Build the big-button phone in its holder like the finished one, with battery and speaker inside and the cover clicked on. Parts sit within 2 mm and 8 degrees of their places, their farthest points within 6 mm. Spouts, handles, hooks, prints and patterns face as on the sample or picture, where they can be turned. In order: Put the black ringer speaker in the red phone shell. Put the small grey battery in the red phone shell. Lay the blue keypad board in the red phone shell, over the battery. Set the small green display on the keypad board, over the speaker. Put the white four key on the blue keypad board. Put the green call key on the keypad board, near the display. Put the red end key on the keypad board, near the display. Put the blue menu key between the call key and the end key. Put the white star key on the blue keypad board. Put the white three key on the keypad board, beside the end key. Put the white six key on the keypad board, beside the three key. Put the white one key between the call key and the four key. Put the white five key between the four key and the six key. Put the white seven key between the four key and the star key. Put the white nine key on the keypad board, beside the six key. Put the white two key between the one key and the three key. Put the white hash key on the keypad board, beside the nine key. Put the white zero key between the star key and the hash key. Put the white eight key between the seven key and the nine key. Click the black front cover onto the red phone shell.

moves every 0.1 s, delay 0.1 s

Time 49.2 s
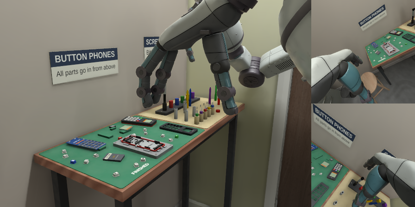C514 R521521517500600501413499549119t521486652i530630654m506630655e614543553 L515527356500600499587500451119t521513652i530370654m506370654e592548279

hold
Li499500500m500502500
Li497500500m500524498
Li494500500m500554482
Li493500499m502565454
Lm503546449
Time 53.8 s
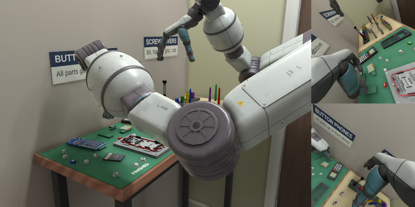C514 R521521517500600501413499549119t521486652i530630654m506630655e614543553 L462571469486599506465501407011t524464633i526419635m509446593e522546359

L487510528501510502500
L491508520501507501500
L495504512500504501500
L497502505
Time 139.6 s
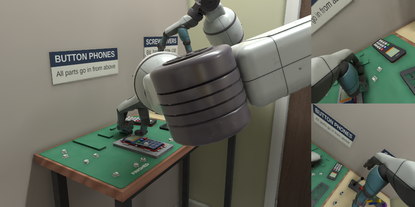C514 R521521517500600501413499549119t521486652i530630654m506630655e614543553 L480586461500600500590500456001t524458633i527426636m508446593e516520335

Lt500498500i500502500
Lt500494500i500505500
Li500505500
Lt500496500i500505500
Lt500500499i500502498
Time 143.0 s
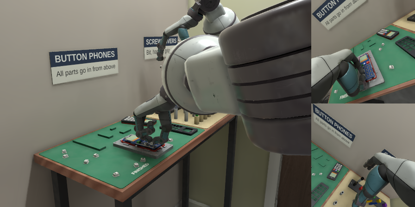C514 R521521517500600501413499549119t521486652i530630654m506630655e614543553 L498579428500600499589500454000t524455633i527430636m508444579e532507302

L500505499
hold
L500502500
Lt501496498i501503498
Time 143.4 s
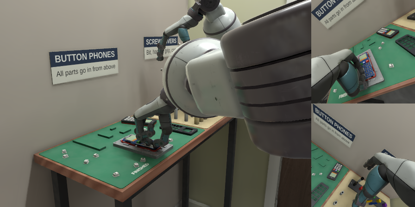C514 R521521517500600501413499549119t521486652i530630654m506630655e614543553 L498581427500600500589500454000t524455633i527430636m508444579e532508301

Lt500499499i500501499
Lt500501500i500499500
hold
L500501500t500501500
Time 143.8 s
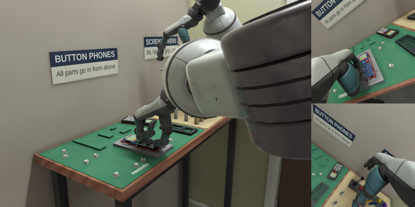C514 R521521517500600501413499549119t521486652i530630654m506630655e614543553 L498581427500600500589500454000t524455633i528430635m508444579e532508301

hold
Lt500499500i500498501
Lt500499500
L500500500i499498501
L500498500
L499495501
L500492501i500499500m500500501
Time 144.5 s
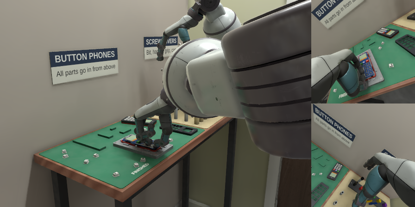C514 R521521517500600501413499549119t521486652i530630654m506630655e614543553 L498581427500600500589500454000t524455633i527429636m508444579e532508301

L499492499500503500500t500503500i500497499m500501507
L497493496500506500500m500502509
L493495492500513500500m500501509
L490496487500522500500m500500507
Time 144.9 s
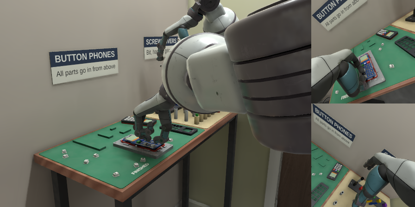C514 R521521517500600501413499549119t521486652i530630654m506630655e614543553 L497578427500600499587500451001t524457633i527426635m508446585e533506300

L487497483500529500500e515476478
L486498482501531500500
L485498482501530499500
L486499483500529499500m500500501
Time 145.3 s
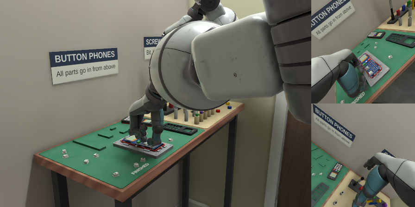C514 R521521517500600501413499549119t521486652i530630654m506630655e614543553 L493576421499600499564499424002t524458633i527425635m508446592e538499293

L486499484500528499500
L487499485501528500500
L486500484501528499500
L486501483500529499500
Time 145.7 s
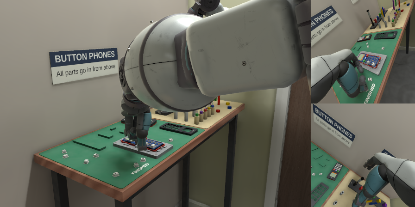C514 R521521517500600501413499549119t521486652i530630654m506630655e614543553 L487576414500600499530499405002t524458633i527425635m508446593e540496290

L486502483500531499500
L485502482500534500500e487504514
L484503481500536499500
L483504480499537499500
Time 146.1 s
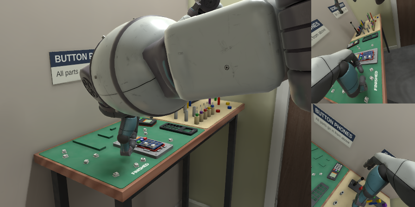C514 R521521517500600501413499549119t521486652i530630654m506630655e614543553 L482577407499600500487500401002t524458633i527425635m508446593e537498293

L485506481499534499500
L487506483499530500500
L490505487499523500500
L493506491498516500500
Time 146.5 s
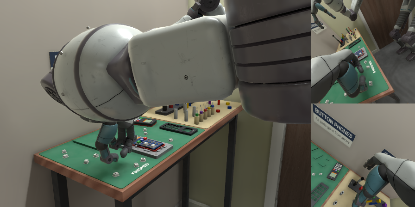C514 R521521517500600501413499549119t521486652i530630654m506630655e614543553 L475578400500600501444500417002t524458633i527425635m508446593e531501301

L497505496498508500500
L499502498498503500500
hold
L500500500
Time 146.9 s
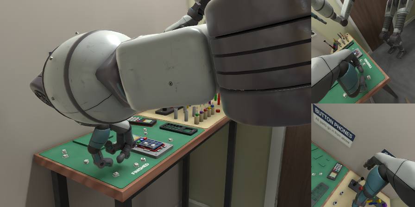C514 R521521517500600501413499549119t521486652i530630654m506630655e614543553 L474580397500600500432500427002t524458633i527425635m508446593e528503305

hold
hold
hold
L502503497e500497499
L503507494
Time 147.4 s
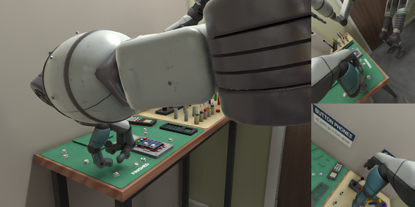C514 R521521517500600501413499549119t521486652i530630654m506630655e614543553 L474580397500600499432499427002t524458633i527425635m508446593e528503305

L504510493
L503511494
L502510496
L501508498
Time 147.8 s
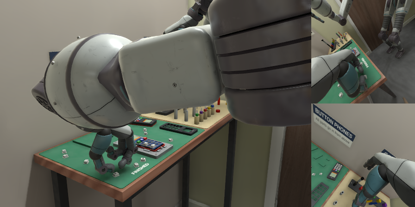C514 R521521517500600501413499549119t521486652i530630654m506630655e614543553 L475583395500600499432499427002t524458633i527425635m508446593e529503304

L501506499
L500503500
hold
L500501500
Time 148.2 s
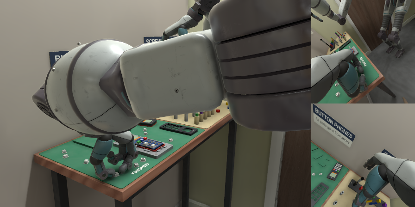C514 R521521517500600501413499549119t521486652i530630654m506630655e614543553 L475586394500600499432499427002t524458633i527425635m508446593e529504304

Lt500498500i500501500
Lt500495500i500505500
hold
Lt500496500i500505500
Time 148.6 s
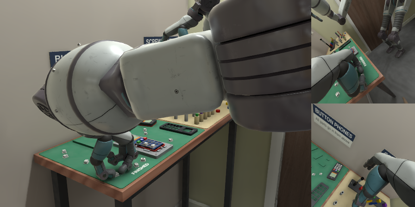C514 R521521517500600501413499549119t521486652i530630654m506630655e614543553 L475586394500600499432499427000t524456633i527427635m508446593e529504304

Lt500500499i500501499
L500500500t501498498i501503498m500500497
Lt501496497i501504497m500501496
Lm500500496
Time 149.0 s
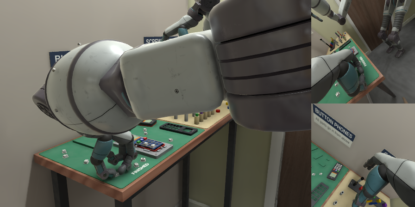C514 R521521517500600501413499549119t521486652i530630654m506630655e614543553 L475586394500600499432499427000t524456633i527428636m509446592e529504304

Lt501495498i501505498m500500496
Lm500500496
Lm500500496
Lm500500496
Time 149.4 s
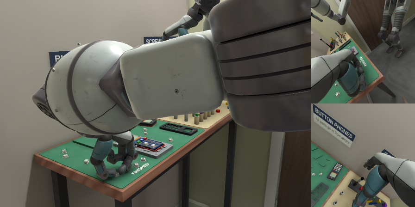C514 R521521517500600501413499549119t521486652i530630654m506630655e614543553 L475586394500600499432499427000t524456633i527428636m509446586e529504304

L500499500
L500497500m500500496
L500494500
L500492500
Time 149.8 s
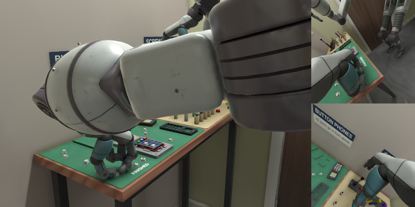C514 R521521517500600501413499549119t521486652i530630654m506630655e614543553 L475586394500600499432499427000t524456633i527428636m509446582e529503304

L501489503m500498498
L503486509500499500500
L508485520500497500500
L514486533500494499500e495496505
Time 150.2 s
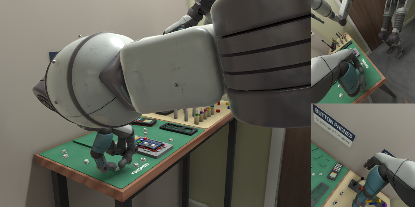C514 R521521517500600501413499549119t521486652i530630654m506630655e614543553 L476581396499600499432499426000t524456633i527429636m509444579e529503303

L519489545500492499500e493499509
L521492552500491500500e492501511
L523495554501491500500e490503515
L523498554501491500500e489504517
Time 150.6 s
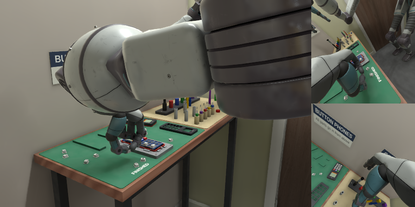C514 R521521517500600501413499549119t521486652i530630654m506630655e614543553 L482577412500600498440499420000t524456633i527429636m509444579e527502307

L522500551501492500500e489505518
L519503545501493500500e490505517
L514504534501494500500
L509505523501496500500
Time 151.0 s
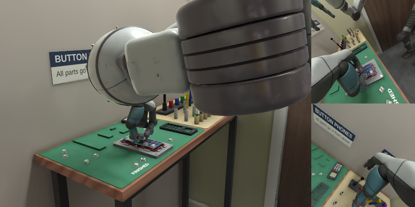C514 R521521517500600501413499549119t521486652i530630654m506630655e614543553 L491576432500600499450499414000t524456633i527429636m509444579e522504314

L505505512
L502503504501499500500
L501501501
hold
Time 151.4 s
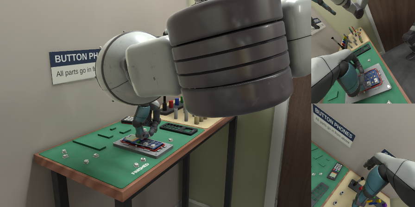C514 R521521517500600501413499549119t521486652i530630654m506630655e614543553 L494578439500600499453499412000t524456633i527429636m509444579e520505317

hold
hold
L500503501
L500505503
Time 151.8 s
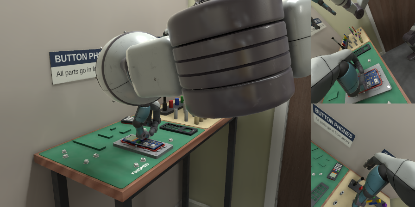C514 R521521517500600501413499549119t521486652i530630654m506630655e614543553 L494578439500600500453500412000t524456633i527429636m509444579e520505317

L501507503
L500507502
L500506501
L500503500
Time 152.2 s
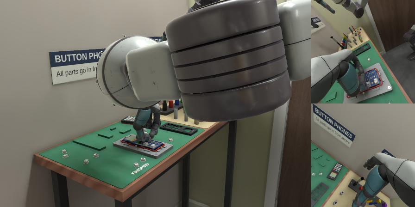C514 R521521517500600501413499549119t521486652i530630654m506630655e614543553 L494581440500600500453500412000t524456633i527429636m509444579e520506318

hold
Lt501496498i500504498
L500500500t500499499i500501499
Lt500501500i500499500
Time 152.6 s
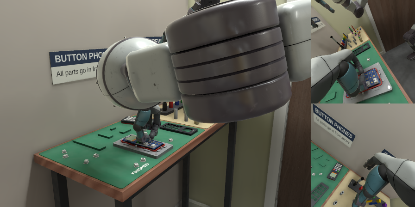C514 R521521517500600501413499549119t521486652i530630654m506630655e614543553 L494581440500600500453500412000t524456633i527428636m509444579e520507318

hold
hold
Li500499500m500501506
L500499500m500502509
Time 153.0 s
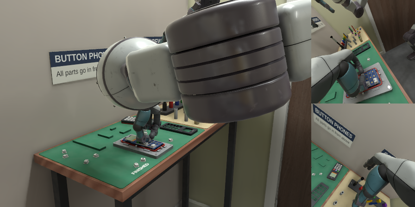C514 R521521517500600501413499549119t521486652i530630654m506630655e614543553 L494581440500600500453500412000t524456633i527428636m509444579e520507318

L500497500m500502509
L500495500m500500507
L500492500m500499505
L498491499500498500500t500501500i499499500
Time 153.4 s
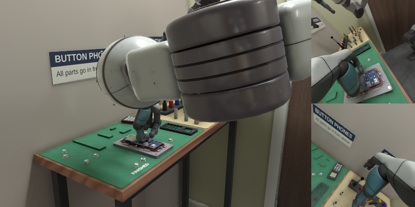C514 R521521517500600501413499549119t521486652i530630654m506630655e614543553 L494580440500600500453500412000t524456633i527427636m509446590e520507318

L495492497500494500500m500500502
L489495493500486500500
L481496489500477500500t500501500
L475496485500470500500e512488477
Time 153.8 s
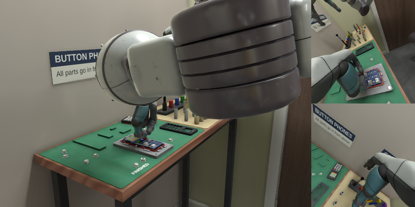C514 R521521517500600501413499549119t521486652i530630654m506630655e614543553 L491577438500600499465499406001t524457633i527426636m509446593e521505316

L472496482500465501500e514486475
L470498481500463501500e514488477
L469499481500462501500e513492480
L469501481500462501500e510493485
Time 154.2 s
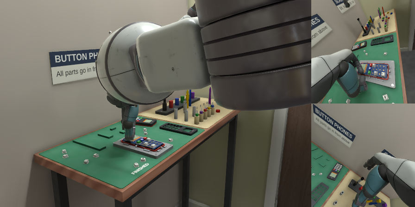C514 R521521517500600501413499549119t521486652i530630654m506630655e614543553 L480576431500600499513499401001t524458633i527426636m509446593e526501307

L469502482501462501500
L469502482501462501500
L469504481500462501500
L471505483500464501500
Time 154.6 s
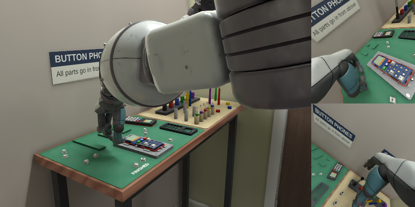C514 R521521517500600501413499549119t521486652i530630654m506630655e614543553 L467577424501600500561499421001t524458633i527426636m509446593e529499302

L474506485500469501500
L480507489499476501500
L487506493499484501500e496501505
L493505496499491501500
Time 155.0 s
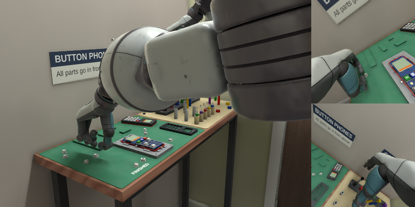C514 R521521517500600501413499549119t521486652i530630654m506630655e614543553 L458579418501600500587499451001t524458633i527426636m509446593e529501303

hold
hold
hold
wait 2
L499504504
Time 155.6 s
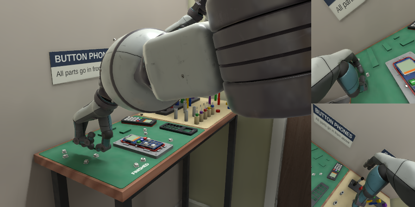C514 R521521517500600501413499549119t521486652i530630654m506630655e614543553 L457580417500600500589500455001t524458633i527426636m509446593e528501304

L499507507
L499510509
L500511508
L500510505
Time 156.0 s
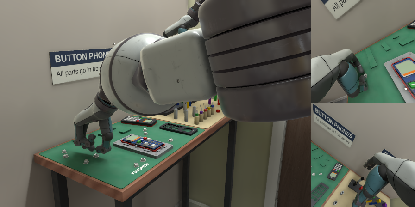C514 R521521517500600501413499549119t521486652i530630654m506630655e614543553 L456583420500600500589500455001t524458633i527426636m509446593e527503306

L500507502
L499505500
L500504500
hold
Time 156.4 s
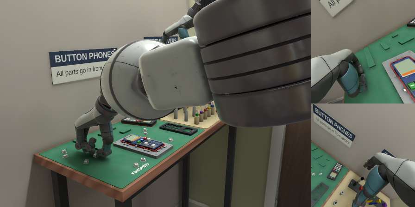C514 R521521517500600501413499549119t521486652i530630654m506630655e614543553 L456586421500600499589500455001t524458633i527426636m509446593e526504308

hold
Lt500498500i500502500
Lt500495500i501505500
Li501505500
Lt500496500i501506500
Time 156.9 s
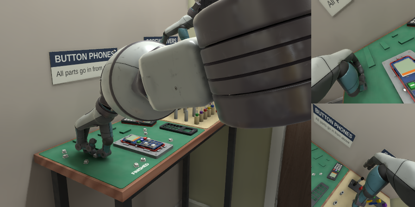C514 R521521517500600501413499549119t521486652i530630654m506630655e614543553 L456586421500600500589500455000t524456633i527428636m509446593e526504308

Lt501499499i500502498
Lt501497497i500504496m500500497
Lt501495497i501505496m500501496
Lm500500496
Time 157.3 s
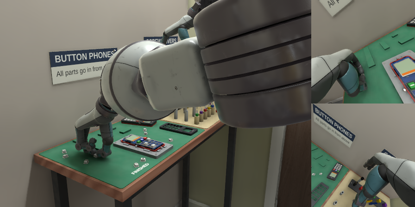C514 R521521517500600501413499549119t521486652i530630654m506630655e614543553 L456586421500600500589500455000t524456633i527429636m509446591e526504308

Lm500500496
Lm500500496
hold
Lm500500496
